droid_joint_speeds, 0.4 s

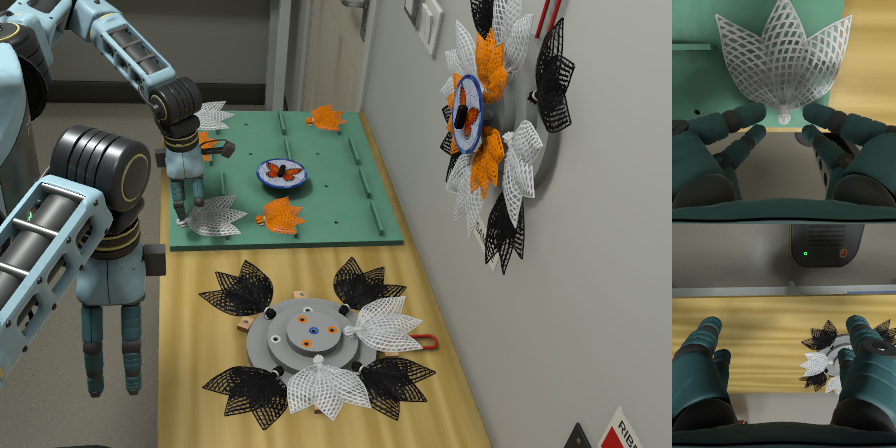R joints 3 99 38 143 -51 105 151, 249 -262 301, 0 0 -100, 0 100 0, 112, tips 19 -66 131, 19 66 131, -19 66 131, -19 -66 131. L joints 102 87 -123 138 -111 72 -35, 333 293 54, 11 1 -99, 0 -100 -1, 28, tips 19 22 109, 19 -22 109, -19 -27 131, -19 27 131. Torso joints 689. Base. Camera 323 -842 926, 20 76 -62, 98 -16 11

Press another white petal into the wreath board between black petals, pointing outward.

[0.00, 0.00, 0.00, 0.00, 0.00, 0.00, 0.00, 0.00, 0.000, 0.000, 0.000, 0.000, 0.000, 0.000, 0.000, 0.000, 0.000, 0.000, 0.000, 0.000, -0.15, -0.09, -0.07, -0.09, -0.15, -0.16, 0.07, 0.75, 0.000, 0.000, 0.000, 0.000, 0.000, 0.000, 0.000, 0.000, 0.000, 0.000, 0.000, 0.000, 0.000, 0.000, 0.000, 0.000]
